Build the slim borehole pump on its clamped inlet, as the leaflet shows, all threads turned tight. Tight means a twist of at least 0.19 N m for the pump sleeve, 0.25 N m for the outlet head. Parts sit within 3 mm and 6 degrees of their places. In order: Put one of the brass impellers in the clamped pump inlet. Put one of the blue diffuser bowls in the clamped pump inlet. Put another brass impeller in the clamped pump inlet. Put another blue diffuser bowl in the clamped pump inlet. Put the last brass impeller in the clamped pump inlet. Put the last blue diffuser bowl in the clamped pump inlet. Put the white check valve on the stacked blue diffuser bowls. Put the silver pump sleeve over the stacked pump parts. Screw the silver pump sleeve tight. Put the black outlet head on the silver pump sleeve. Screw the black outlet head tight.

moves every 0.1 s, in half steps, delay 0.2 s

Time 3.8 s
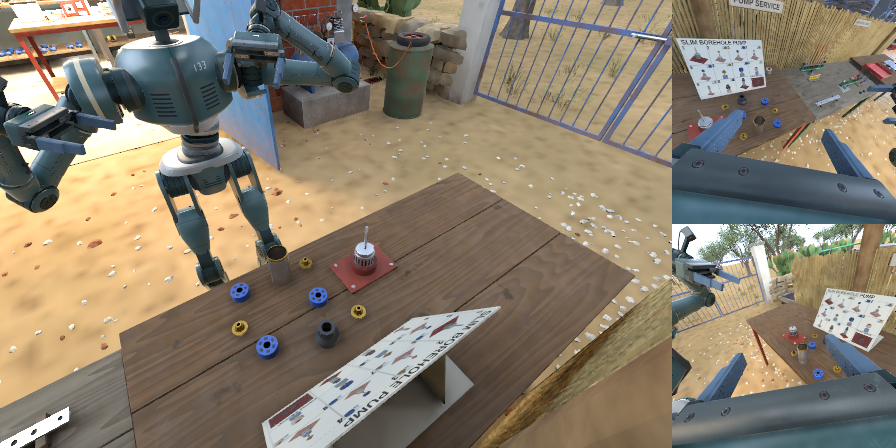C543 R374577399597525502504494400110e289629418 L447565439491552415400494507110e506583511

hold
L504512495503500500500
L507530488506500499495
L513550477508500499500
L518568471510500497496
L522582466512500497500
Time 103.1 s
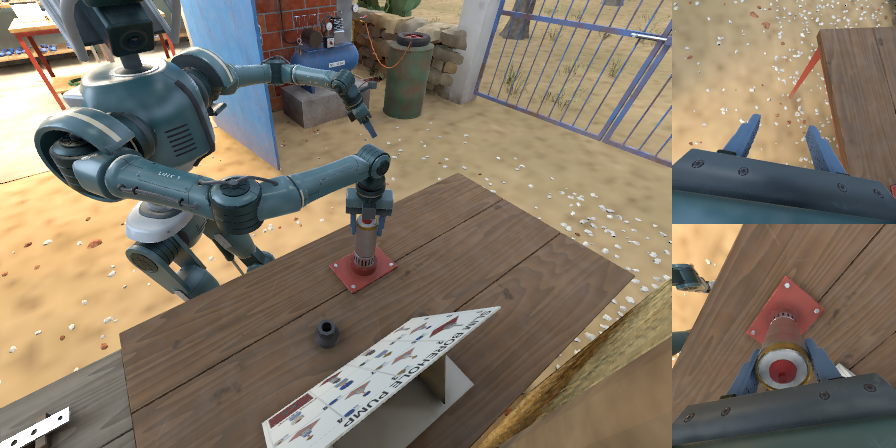C543 R518646395500600500600500491058e455587355 L531637519549586512523500403064e441593554

hold
R500502500500522500500
R499506501500548500500
R499506501500576500500
R499506501500596500500
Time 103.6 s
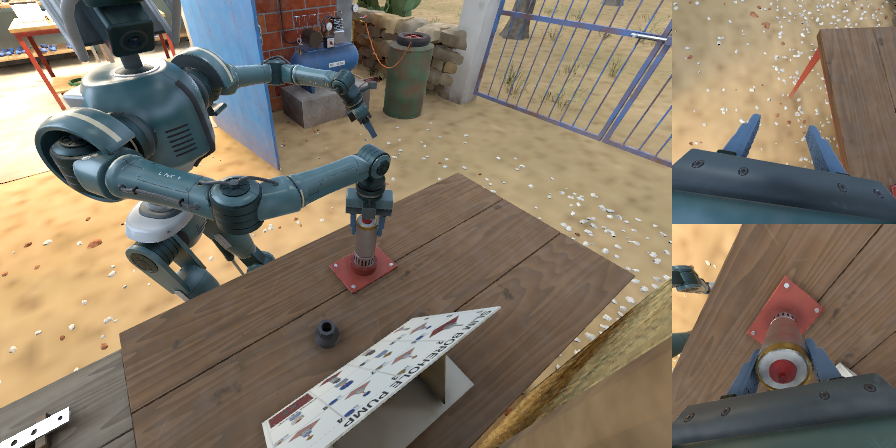C543 R518646395500600500599500485058e455587354 L531637519549586512523500403064e441593554

R499506501500608500500
R499504501499610499500
R500504500499610499500
R500504500499610499500
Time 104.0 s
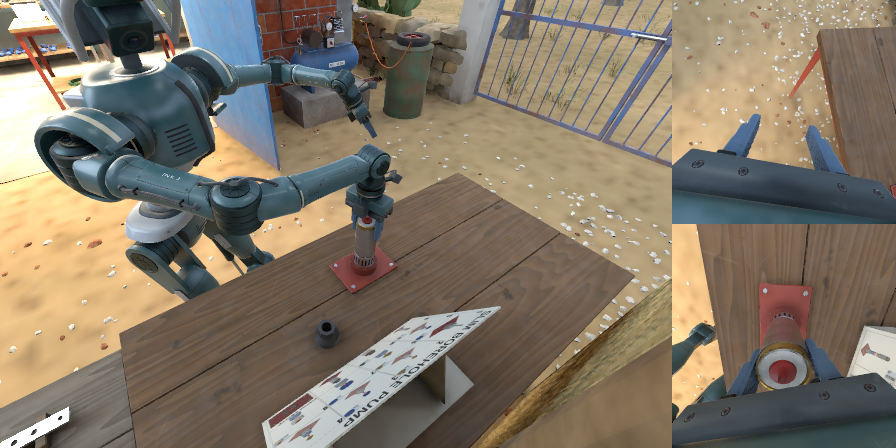C543 R518646395500600500570500429058e455588355 L531637519549586512523500403064e441593554

R500504500499610499500
R500504500499610499500
R500504500499610499500
R499504499499610499500
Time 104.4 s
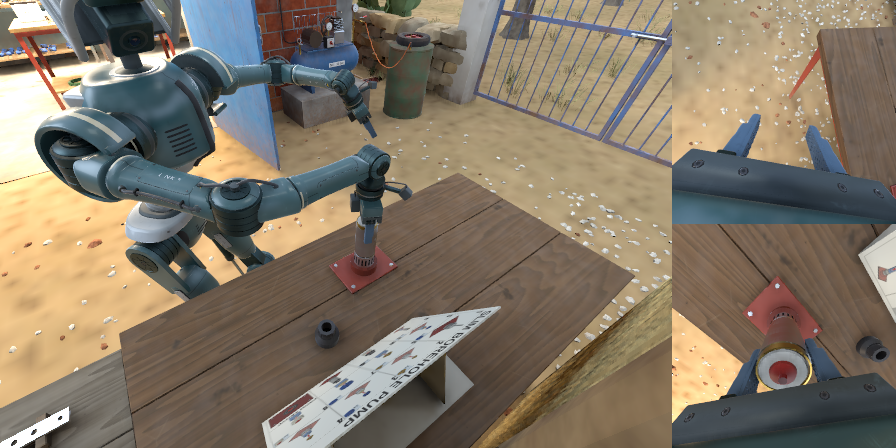C543 R518646395500600500498500400058e455589355 L531637519549586512523500403064e441593554

R499502499497610500500
R499502499497610500500
R499502499497610500500
R499502499497610500500
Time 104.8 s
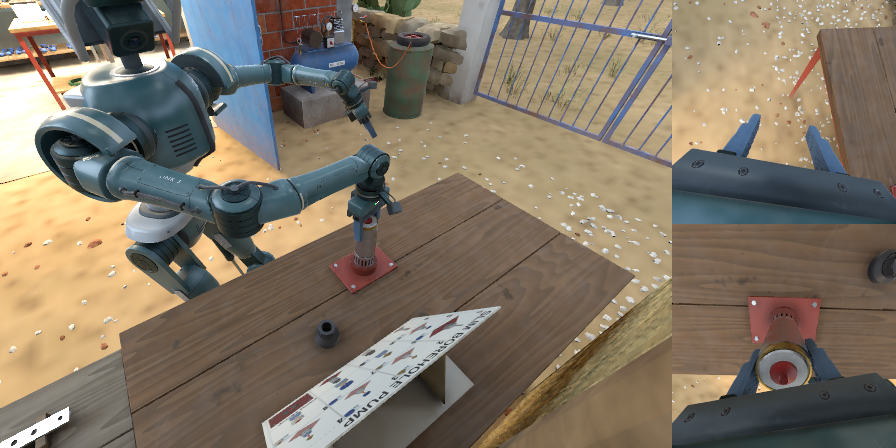C543 R518646396500600501426501432058e454589354 L531637519549586512523500403064e441593554

R497502500497610500500
R497502500499606501500
R497500500500586500500
R497502500500560500511
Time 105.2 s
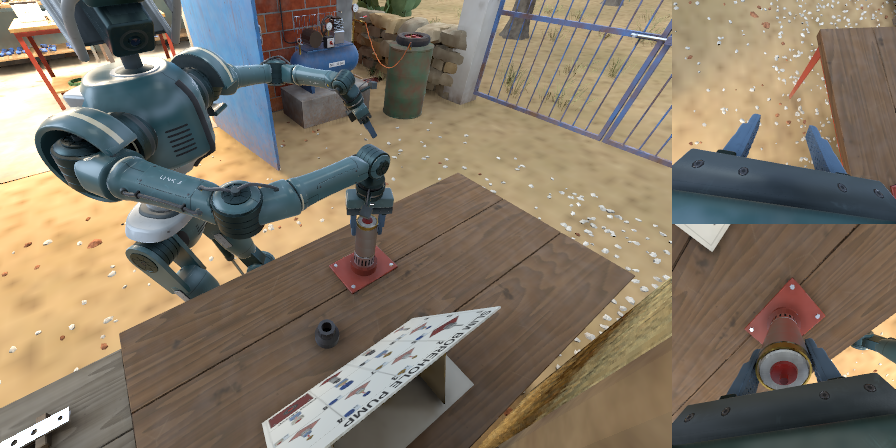C543 R518646396500600500400500506058e454590355 L531637519549586512523500403064e441593554

R497502500500512500500
R499500499500466500500
R500500500500428500500
R500500500500404500500
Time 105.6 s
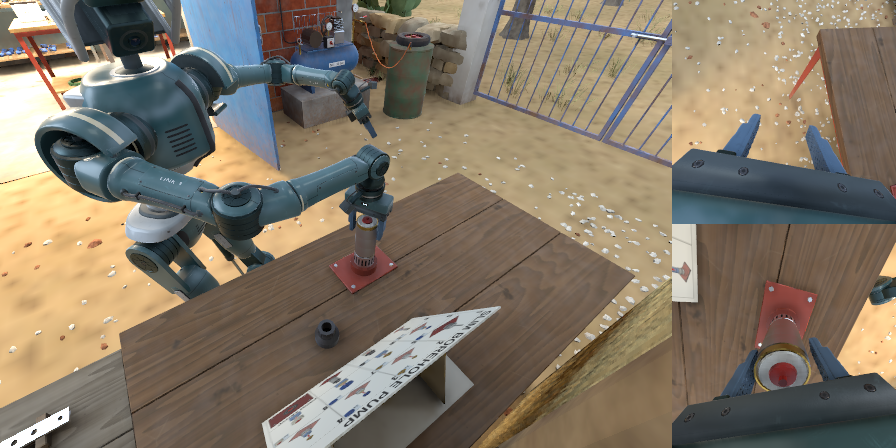C543 R517646396500600500411500546069e454591355 L531637519549586512523500403064e441593554

R500500500500394500500
R500500500500394500500
R500500500500394500500
R499500499499392501500
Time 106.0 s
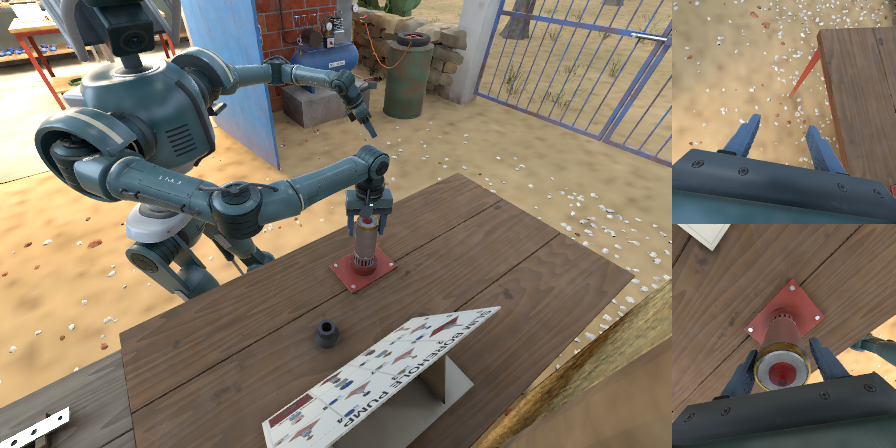C543 R517646395500600500401500484069e454590355 L531637519549586512523500403064e441593554

R500500497499392501500
R500500500501392501500
R500500500501392501500
R501500499500394500500
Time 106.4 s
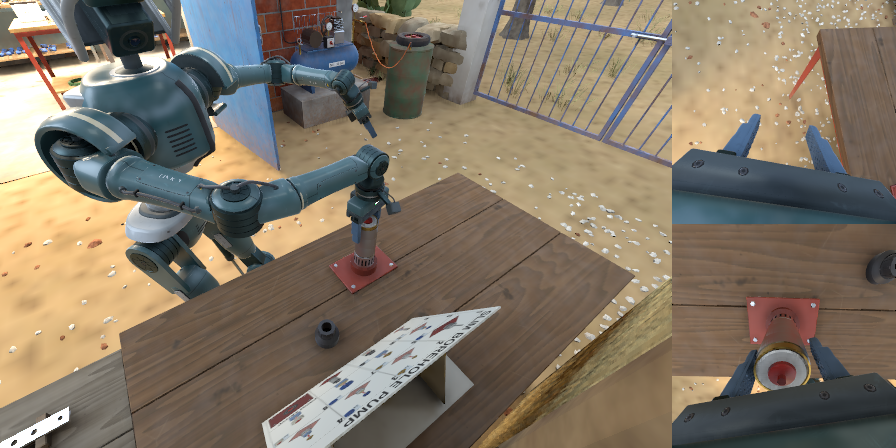C543 R517646395500600499441499419069e455589355 L531637519549586512523500403064e441593554

R501500499500392500500
R500500500501392501500
R500500500501392501500
R501500501500392500500
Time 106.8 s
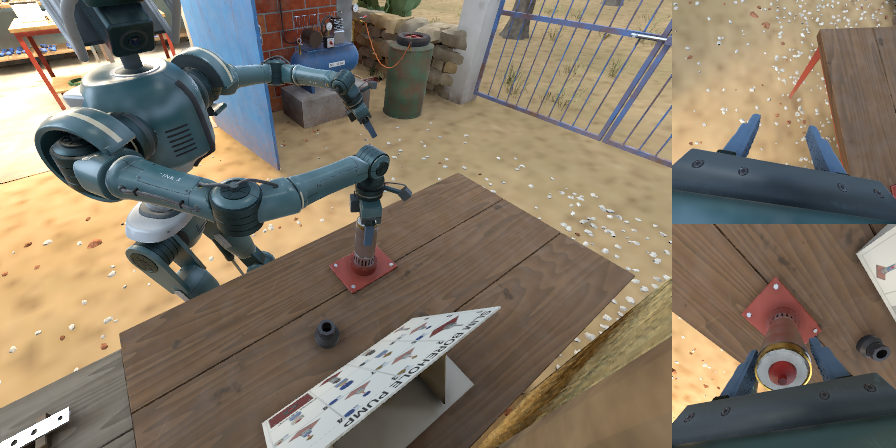C543 R518646395500600499516499401069e455588354 L531637519549586512523500403064e441593554

R501500501500394500500
R500500500500394500500
R501500499500392500500
R501500499500392500500
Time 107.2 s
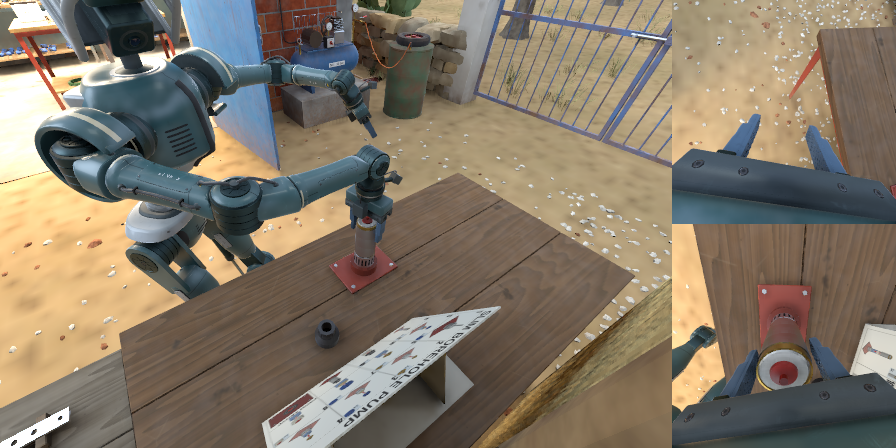C543 R518646395500600500581500441069e455587355 L531637519549586512523500403064e441593554

R500500500500392503500
R499500501500392503500
R500500503501392501500
R501500501500392500500
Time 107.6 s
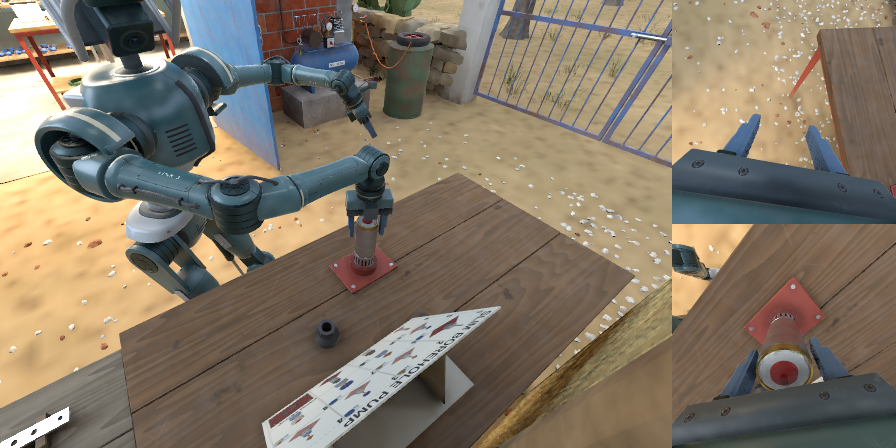C543 R518646395500600500599500516069e455587355 L531637519549586512523500403064e441593554

R501500499500392500500
R500500500500392500500
R500500500501392501500
R500500500501396501500
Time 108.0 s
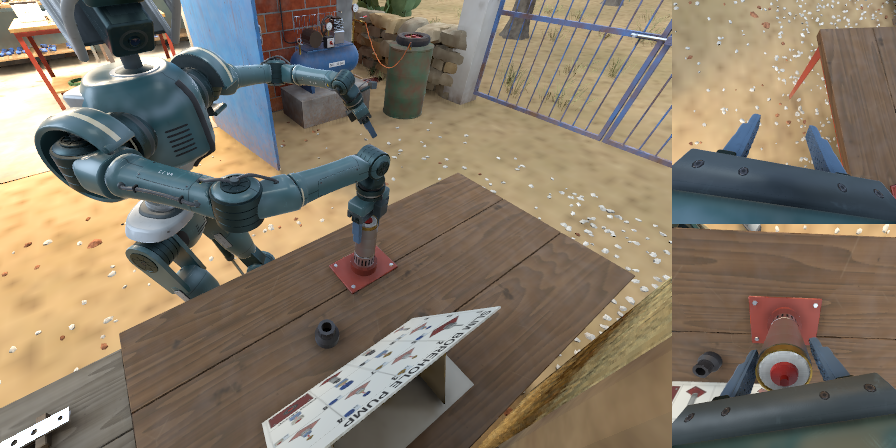C543 R518646395500600499558500582069e455586355 L531637519549586512523500403064e441593554

R499500501500414500500
R499500501500438500500
R500500500499466501500
hold
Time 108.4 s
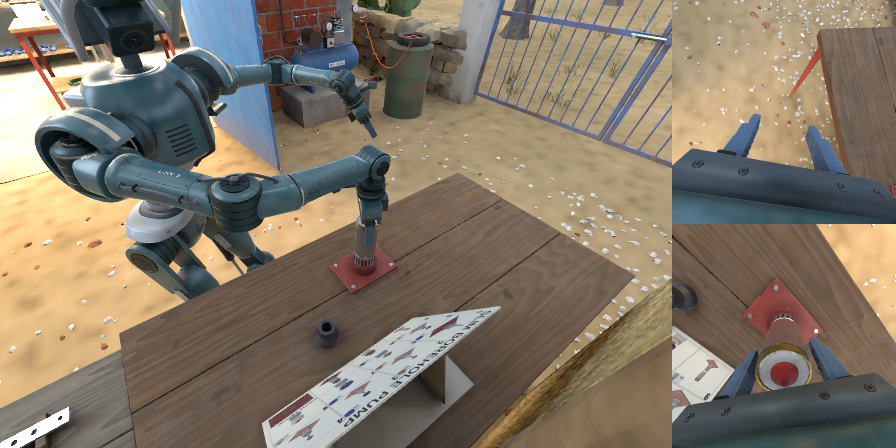C543 R518646396500600500489500599069e455586354 L531637519549586512523500403064e441593554

hold
hold
R500500500501522499484
R500500500501546499500
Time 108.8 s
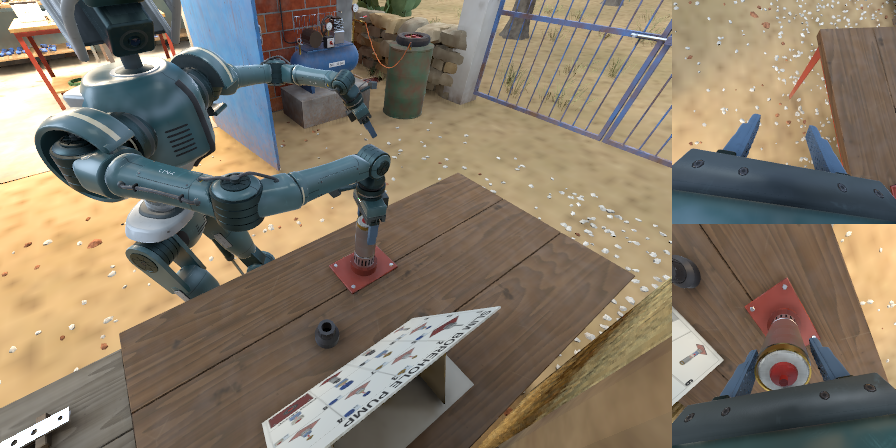C543 R518646396500600499474501597069e455586355 L531637519549586512523500403064e441593554

R499500499500576500500
R499500501500596500500
R500500500500604500500
R500500500499608499492
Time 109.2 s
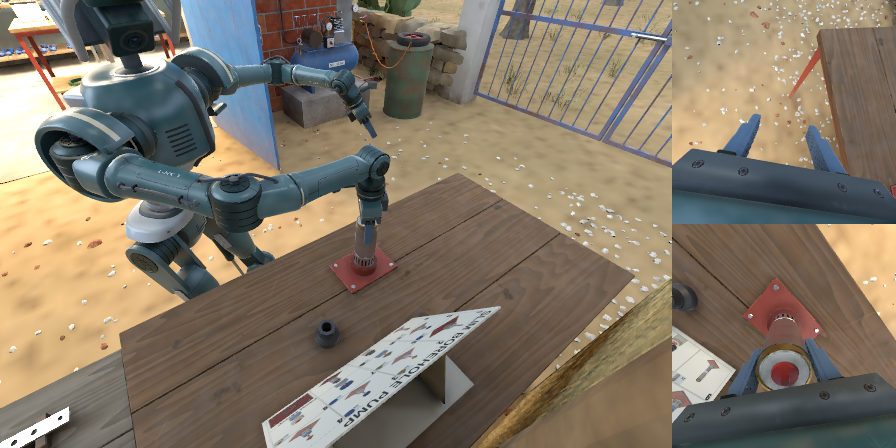C543 R518646395500600500506500600058e455586355 L531637519549586512523500403064e441593554

R500500500499608499500
R500500500500608500500
R499500499500608500500
R499500499500608500500
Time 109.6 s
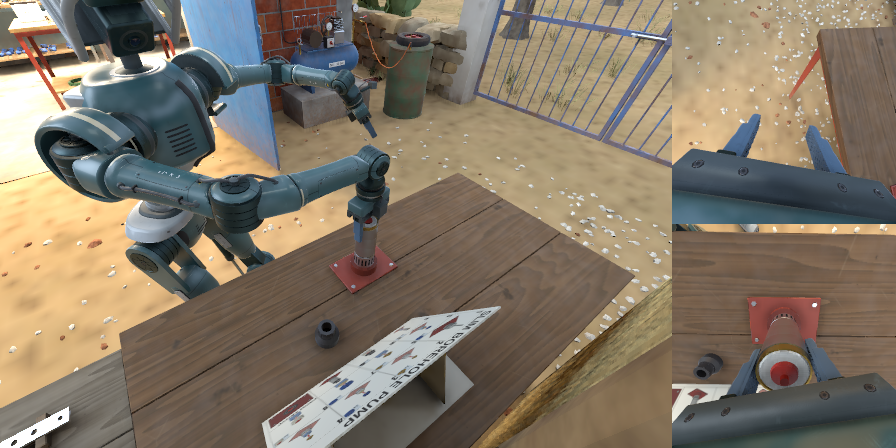C543 R518646395500600500574500567058e455586354 L531637519549586512523500403064e441593554

R499500499500608500500
R499500499500608500500
R499500499500608500500
R499500499499608499500
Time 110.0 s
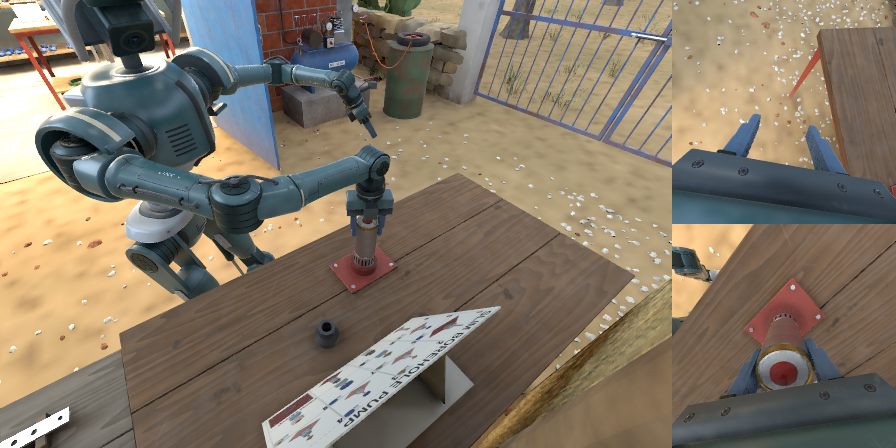C543 R518646395500600500600500495058e455587354 L531637519549586512523500403064e441593554

R499500499499608499500
R499500499499608499500
R497500500499608499500e500508500
R497500500499608499500
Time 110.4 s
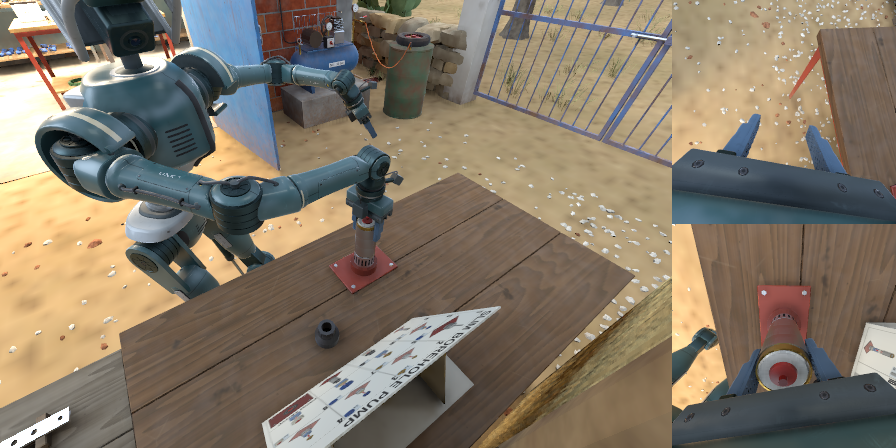C543 R518646395500600500567500425058e455587354 L531637519549586512523500403064e441593554

R497500500499606499500
R497500500499608499500
R497500500497608500500
R497500500499608501500
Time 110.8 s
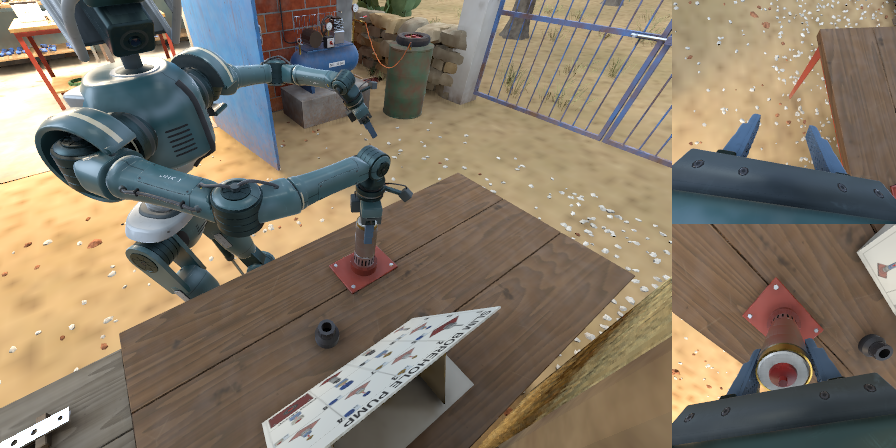C543 R518646395500600500495500400058e455589354 L531637519549586512523500403064e441593554

R497500500499606501500
R497500500497608500500
R497500500497608500500
R496500501500608500500
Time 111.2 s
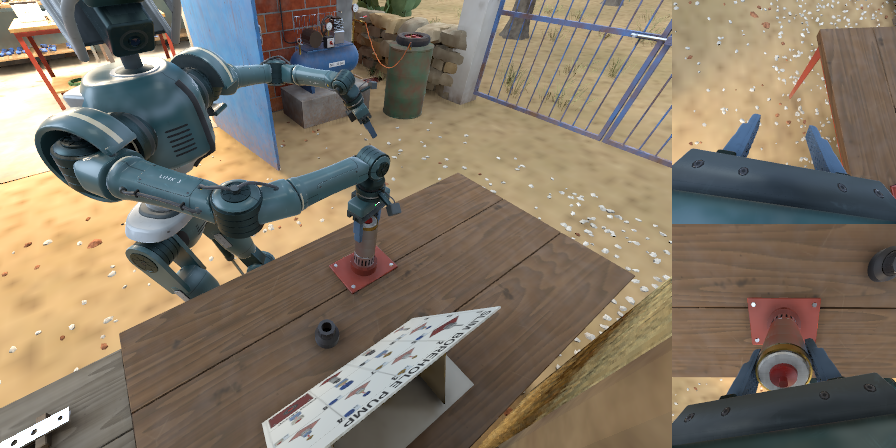C543 R518646395500600500425500434058e454589355 L531637519549586512523500403064e441593554

R496500501500608500500
R497500503500604500500
R497500503500584500500
R499500501500560500511
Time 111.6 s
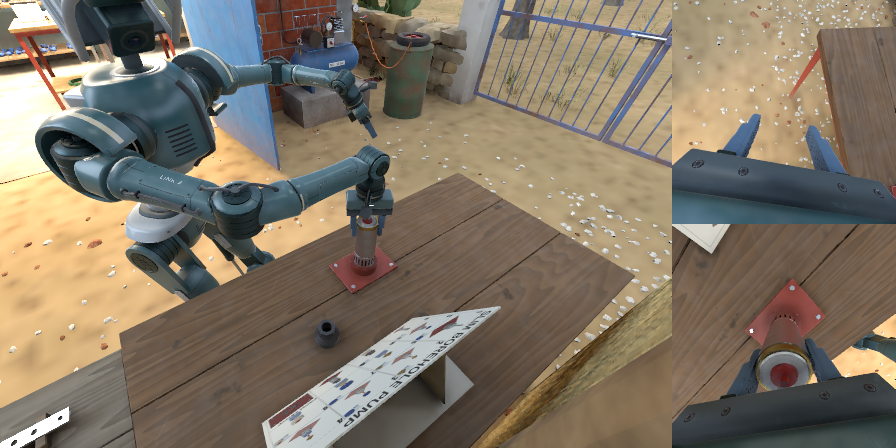C543 R518647395500600500400500507058e454590355 L531637519549586512523500403064e441593554

R499500501500512500500
R499500501500466500500
R497500503500428500500
R496500501500402500500
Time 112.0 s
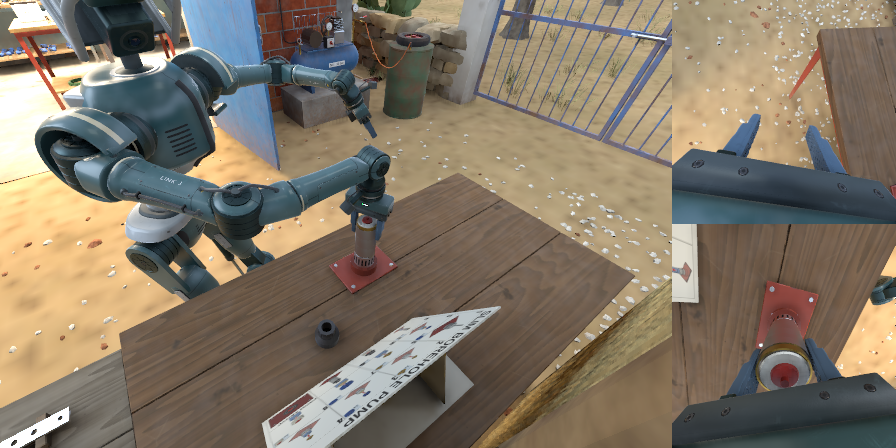C543 R518647395500600500411500546058e454591355 L531637519549586512523500403064e441593554

R499500499500392500500
R501500499500392500500
R501500499500392500500
R500500500499392501500
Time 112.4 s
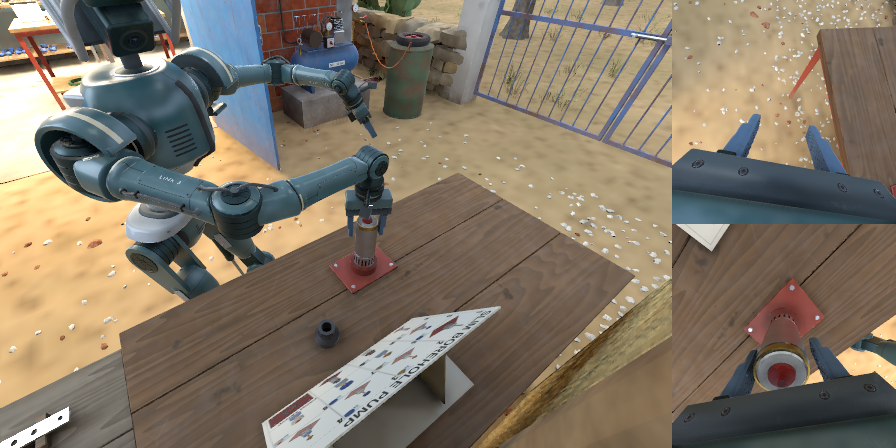C543 R517647396500600500401500485069e454590354 L531637519549586512523500403064e441593554

R500500500500392503500
R500500500501392501500
R501500499500392500500
R501500499500394500500
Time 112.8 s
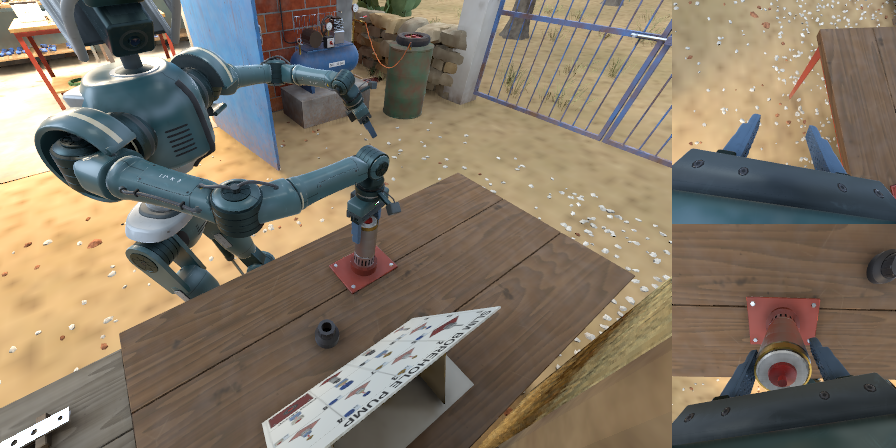C543 R517647395500600499441499419069e455589355 L531637519549586512523500403064e441593554

R500498500500394500500
R500500500501392501500
R500500500501392501500
R500500500500392500500
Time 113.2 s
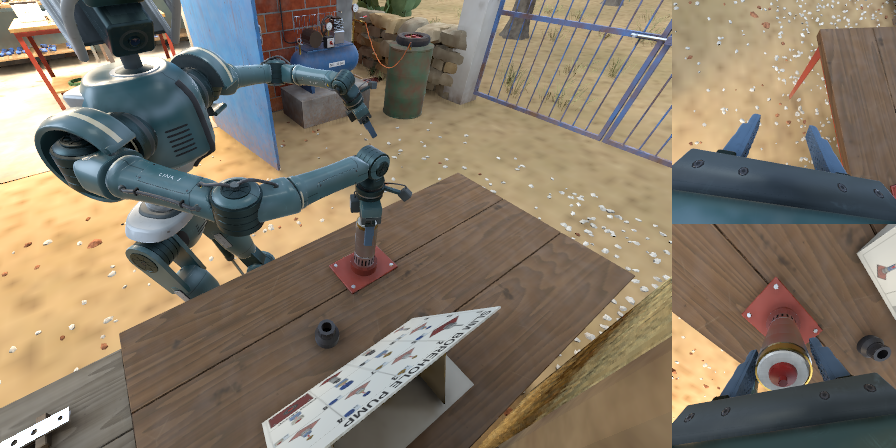C543 R518647395500600499516499401069e455588354 L531637519549586512523500403064e441593554

R501500499500392500500
R501500499500392500500
R500500500500392500500
R500500500500394500500
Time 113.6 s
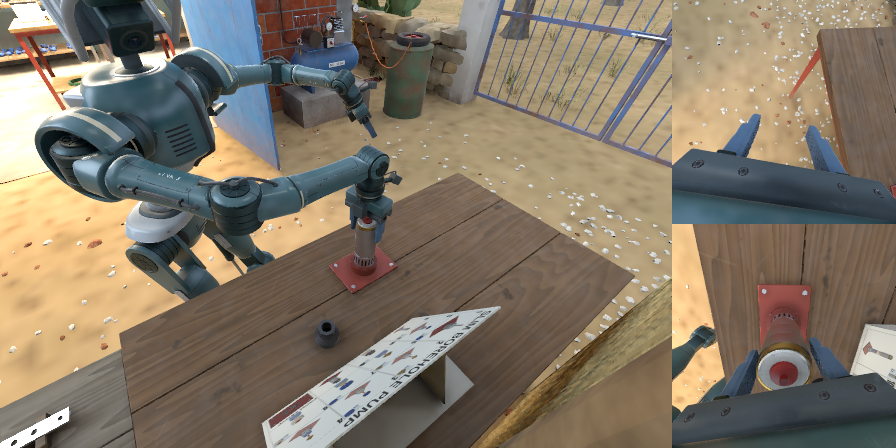C543 R518647395500600500581500442069e455587354 L531637519549586512523500403064e441593554

R501500501500392503500
R501500501500392503500
R500500503500392500500
R500500500500392500500
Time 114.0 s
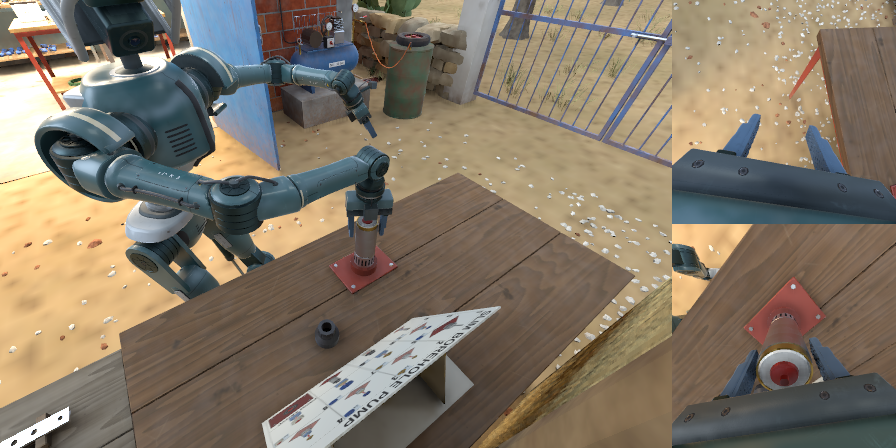C543 R518647395500600500599500516069e455587355 L531637519549586512523500403064e441593554

R500500500500392500500
R500500500501392501500
R500500500501394501500
R499500499499398501500
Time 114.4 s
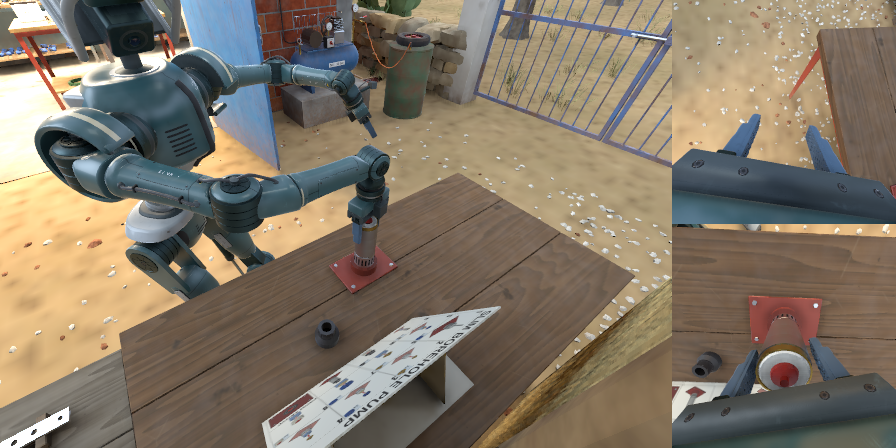C543 R518647396500600500557500582069e455586355 L531637519549586512523500403064e441593554

R500500500499414501500
R499500501500436500500
R500500500500466500500
hold
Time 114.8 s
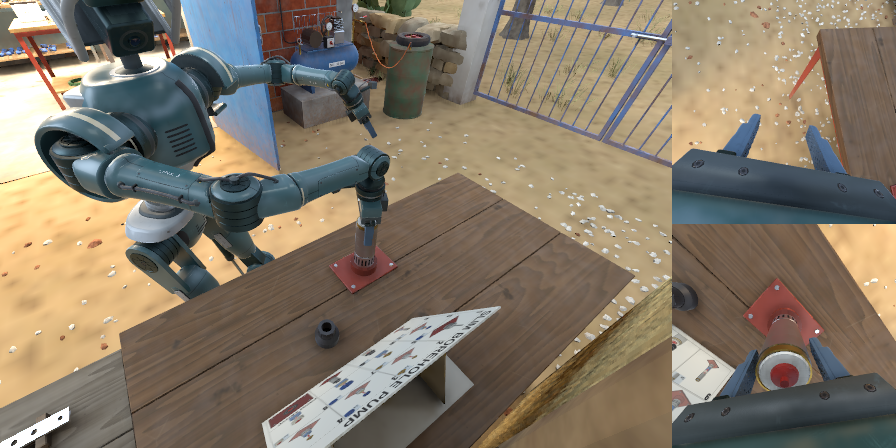C543 R518647395500600499489501599069e455586355 L531637519549586512523500403064e441593554

R500500500
hold
R500500500500504500484
R500500500500522500500
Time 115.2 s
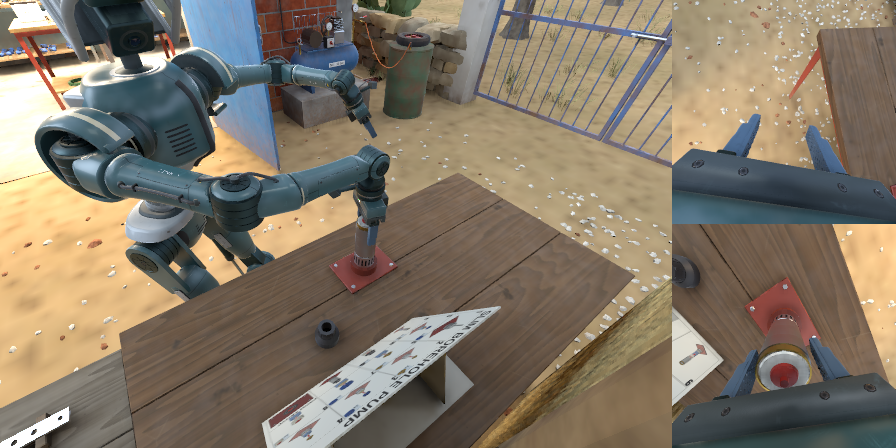C543 R518647396500600499474501597069e455586355 L531637519549586512523500403064e441593554

R500500500500546500500
R500500500500574500500
R500500500500594500500
R500500500499606499500
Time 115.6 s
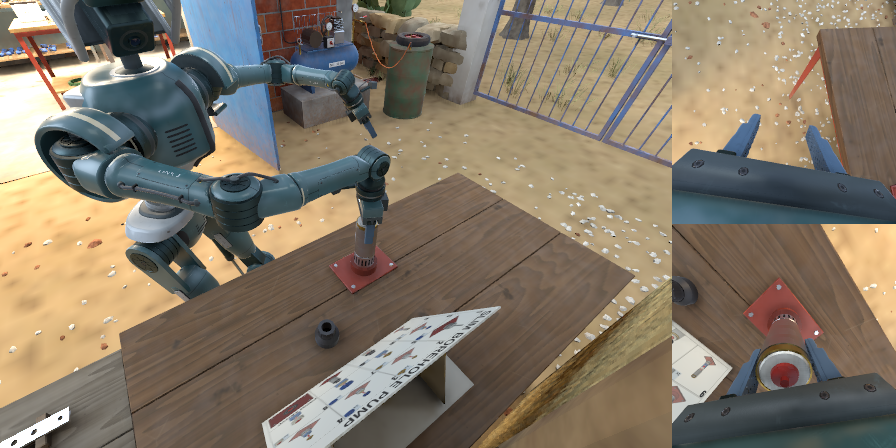C543 R518647395500600500497500600058e455586355 L531637519549586512523500403064e441593554

R500500500499608499493
R500500500499608499500
R500500500499608499500
R499500499499608499500
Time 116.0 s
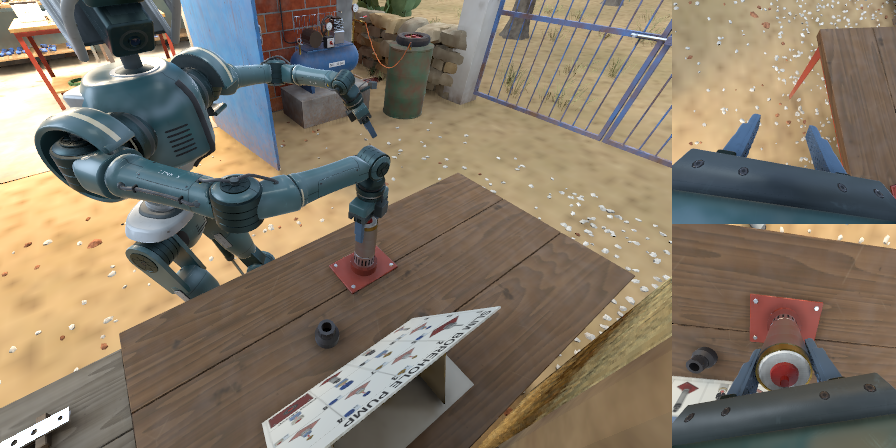C543 R518647395500600500567500574058e455586355 L531637519549586512523500403064e441593554

R499500499500606500500
R499500499500608500500
R499500499500608500504
R499500499500608500500
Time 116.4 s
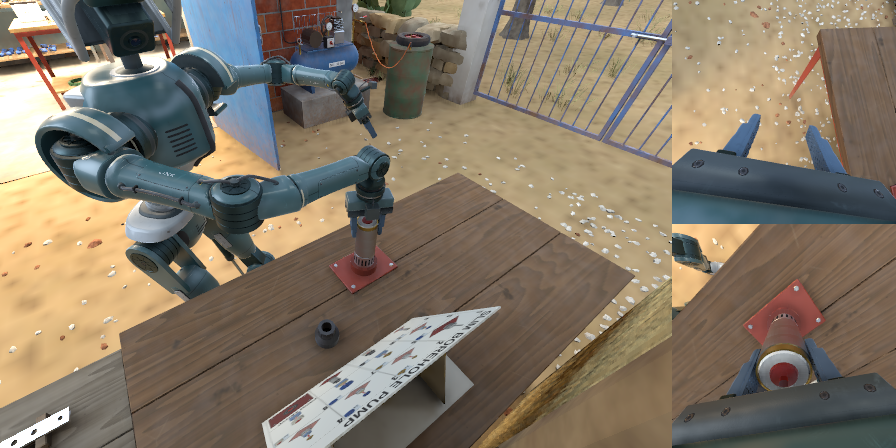C543 R518647395500600500600500505058e455587354 L531637519549586512523500403064e441593554

R499500499499608499500
R499500499499608499500
R499500499499608499500e500508500
R497500500499608499500
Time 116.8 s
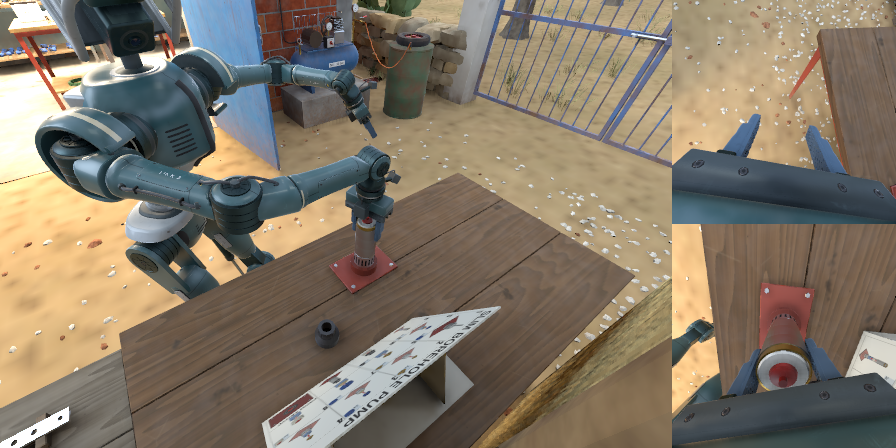C543 R518647395500600500574500432058e455587355 L531637519549586512523500403064e441593554

R497500500499608499500
R497500500499608499500
R497500500499608499500
R497500500497606500500
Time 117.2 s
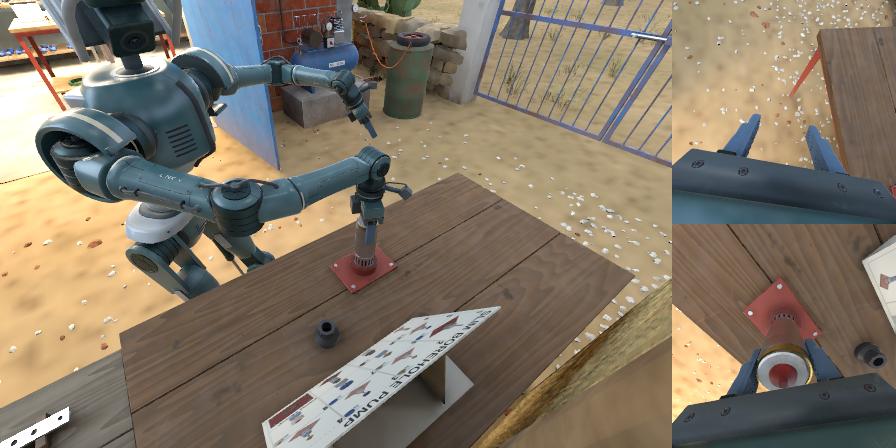C543 R518647395500600500504500400058e455588355 L531637519549586512523500403064e441593554

R497500500497606500500
R497500500497608500500
R496500501497608500500
R496500501499608501500
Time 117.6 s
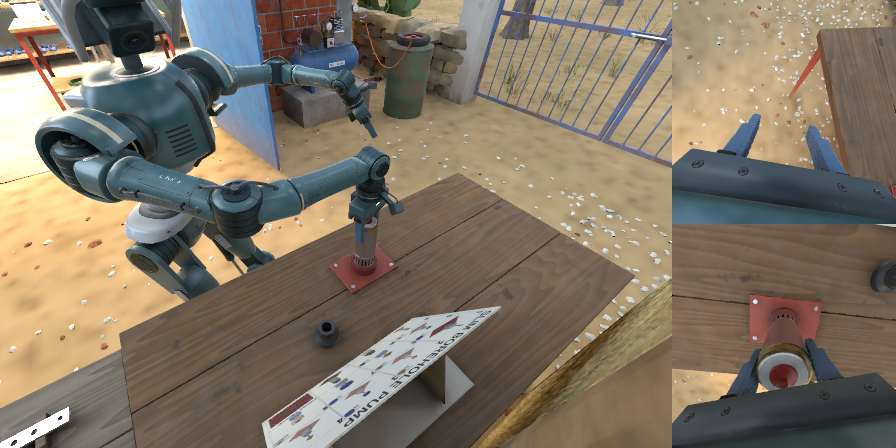C543 R518647395500600500432500426058e455589355 L531637519549586512523500403064e441593554

R496500501500602500500
R496500501500578500500
R497500503500552500500
R497500503500538500500
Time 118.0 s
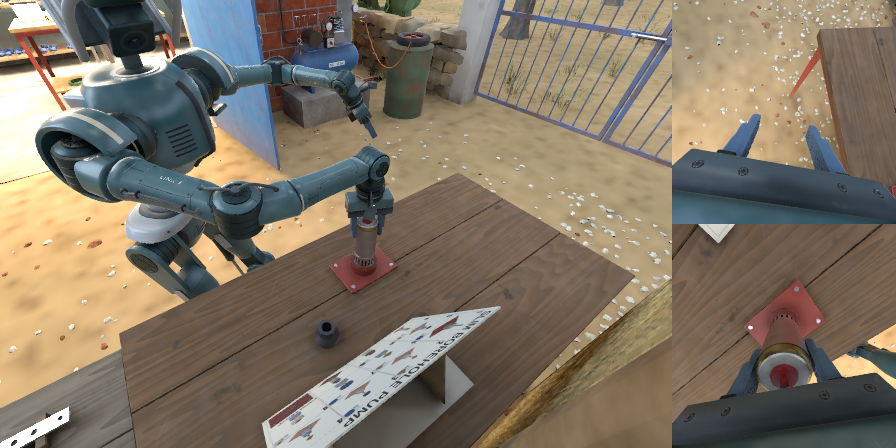C543 R518647395500600500400500493058e454590355 L531637519549586512523500403064e441593554

R497500503500536500500
R497500503500536500500
R497500503500536500500
R497500503500542500500
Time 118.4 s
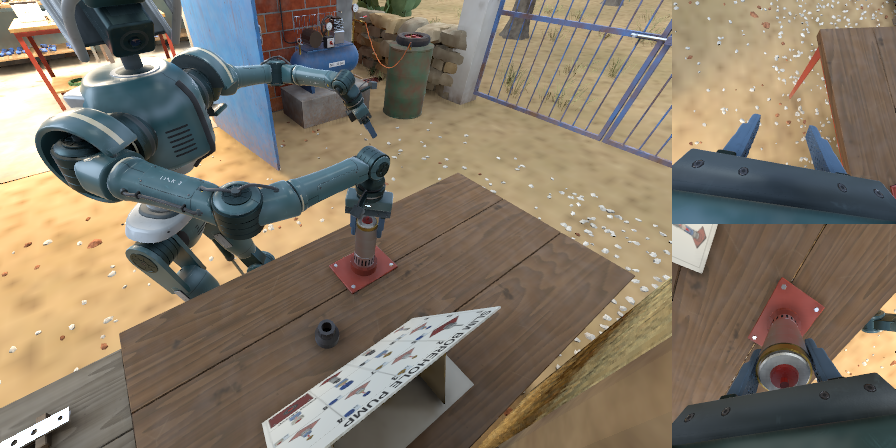C543 R518647395500600500402500522058e454590355 L531637519549586512523500403064e441593554

R497500503500542500511
R497500503500508500500
R499500501500466500500
R501500499500428500500
